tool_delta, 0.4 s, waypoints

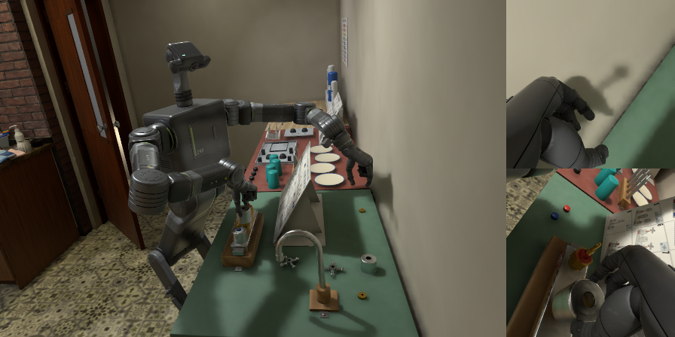R -102 602 1143, -1 100 0, 31 0 95, 32, tips 15 14 124, 16 77 125, 6 45 63, -10 43 55, -22 42 51. L 324 545 1145, 0 100 -1, -84 0 54, 21, tips 15 -22 124, 15 -72 125, 6 -43 75, -10 -40 66, -21 -39 60. Base. Camera 747, -4 36 93, 99 11 0

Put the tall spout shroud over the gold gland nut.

R500500524500500500485t502521496i502479496m500500500r500500500l500500500 L500500500500500500501t500500500i500500500m500500500r500500500l500500500 B500500500
